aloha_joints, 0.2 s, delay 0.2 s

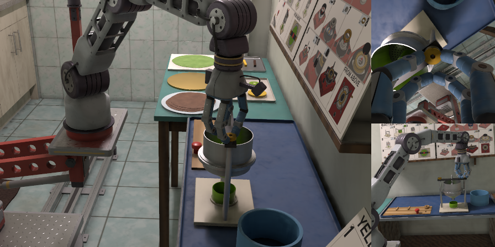R joints 49 37 59 0 84 78, 749 -502 244, -1 0 -100, -59 -81 0, 19, tips 18 -18 146, 18 17 146, -18 6 142, -18 -6 142. Torso joints 305. Camera 694 -1388 675, -3 91 -42, 100 4 2
[0.853, 0.652, 1.033, -0.003, 1.463, 1.353, 0.15, 0.018, -0.018, 0.146, 0.018, 0.017, 0.146, -0.018, 0.006, 0.142, -0.018, -0.006, 0.142, 0.305]

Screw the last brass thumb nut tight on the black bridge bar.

[0.828, 0.673, 0.995, 0.004, 1.482, 2.359, 0.03, 0.018, -0.007, 0.142, 0.018, 0.001, 0.140, -0.018, 0.001, 0.140, -0.018, -0.002, 0.140, 0.305]
